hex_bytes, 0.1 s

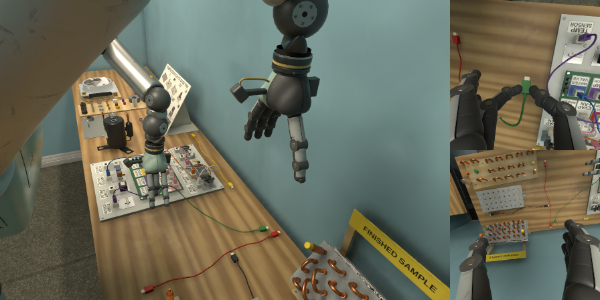R 109 286 467, 0 100 0, -38 0 93, 126, tips 0 -75 145, 23 74 147, 0 74 147, -23 74 147. L -212 660 785, -8 98 -15, -46 10 88, 9, tips 0 16 144, 23 -80 145, 0 -11 146, -23 -86 142. Base. Camera 807, 3 53 85, 100 -5 0

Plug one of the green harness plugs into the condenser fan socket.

8028087FE8008008000008008008008008008008008008008008008007688FE7BB7F672280DFFF800800800800800800800800800800800800800800800
